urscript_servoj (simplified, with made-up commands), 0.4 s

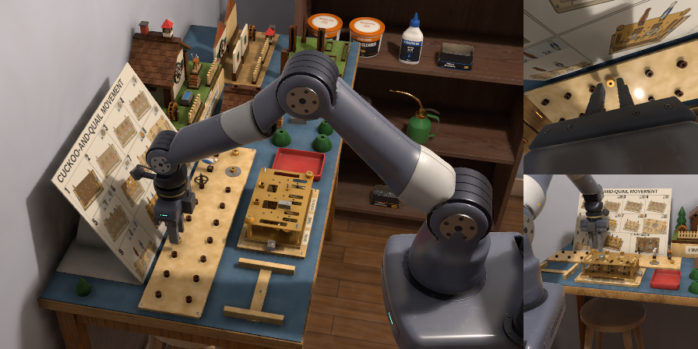R joints 16 58 63 0 59 -1, 602 -152 40, -1 0 -100, -24 -97 1, 24. Torso joints 532. Camera 461 956 1160, -3 -76 -65, -100 3 0
servoj([0.2706, 1.0129, 1.1078, -0.0076, 1.0291, -0.0258])
rq_move(198)
set_torso([0.532])

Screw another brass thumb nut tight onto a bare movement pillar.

servoj([0.2707, 1.0400, 1.1112, -0.0077, 0.9984, -0.0256])
